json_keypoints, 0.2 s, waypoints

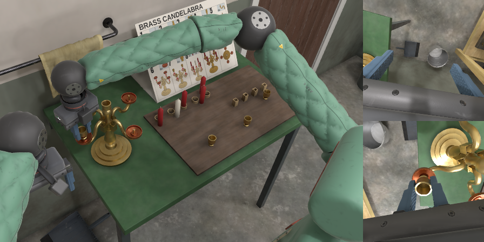R 707 284 198, 1 -3 -100, 19 -98 3, 27. L 499 470 301, 0 0 -100, 0 100 0, 110. Base. Camera 21 532 1019, 50 -46 -74, -62 -79 7
{"right": {"points": [705.7, 287.2, 317.9, 702.8, 306.6, 197.2, 711.9, 260.8, 198.7]}, "left": {"points": [499.1, 469.8, 420.7, 498.8, 534.7, 300.6, 498.9, 404.7, 300.7]}, "base": [0.0, 0.0, 0.000]}

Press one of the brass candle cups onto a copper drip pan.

{"right": {"points": [705.0, 287.0, 312.3, 703.2, 301.1, 191.8, 710.1, 266.4, 192.9]}, "left": {"points": [498.9, 470.0, 420.6, 498.6, 535.0, 300.6, 498.7, 405.0, 300.6]}, "base": [-0.1, 0.1, 0.000]}
